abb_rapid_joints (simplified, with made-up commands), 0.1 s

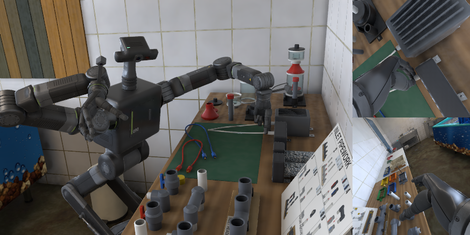R joints 37 117 20 139 -103 102 -19, 364 -413 306, 87 -10 -49, -16 -99 -7, 96, tips 15 -12 123, 21 106 124, 4 106 125, -13 107 122, -28 104 102. L joints 124 52 -112 87 -78 90 -35, 555 316 44, 23 -51 -83, 32 -76 56, 4, tips 11 -36 125, 23 -57 124, 8 -53 127, -10 -42 60, -22 -41 54. Torso joints 170. Base. Camera 1102 -1051 669, -57 74 -35, 81 58 -7
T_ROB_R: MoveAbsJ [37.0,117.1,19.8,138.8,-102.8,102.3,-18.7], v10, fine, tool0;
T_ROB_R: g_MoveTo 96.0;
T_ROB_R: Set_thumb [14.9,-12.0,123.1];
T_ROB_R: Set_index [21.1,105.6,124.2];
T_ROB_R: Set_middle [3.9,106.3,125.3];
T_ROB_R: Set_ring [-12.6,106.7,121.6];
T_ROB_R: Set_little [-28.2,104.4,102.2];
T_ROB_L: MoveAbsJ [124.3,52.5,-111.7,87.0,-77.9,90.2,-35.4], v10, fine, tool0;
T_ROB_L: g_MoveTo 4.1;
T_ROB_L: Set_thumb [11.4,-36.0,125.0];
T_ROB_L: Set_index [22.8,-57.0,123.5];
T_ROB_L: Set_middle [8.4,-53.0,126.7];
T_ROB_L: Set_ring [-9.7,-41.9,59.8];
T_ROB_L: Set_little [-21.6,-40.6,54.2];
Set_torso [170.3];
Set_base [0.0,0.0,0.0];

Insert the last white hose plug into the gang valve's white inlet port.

T_ROB_R: MoveAbsJ [37.1,117.1,19.8,138.8,-102.8,102.4,-18.8], v10, fine, tool0;
T_ROB_L: MoveAbsJ [124.4,52.6,-111.8,87.7,-78.0,90.1,-34.9], v30, fine, tool0;
T_ROB_L: g_MoveTo 0.0;
T_ROB_L: Set_thumb [15.4,-40.0,123.0];
T_ROB_L: Set_index [22.8,-61.1,124.5];
T_ROB_L: Set_middle [6.4,-55.0,124.7];
T_ROB_L: Set_ring [-9.8,-41.9,61.8];
T_ROB_L: Set_little [-20.6,-39.6,56.2];
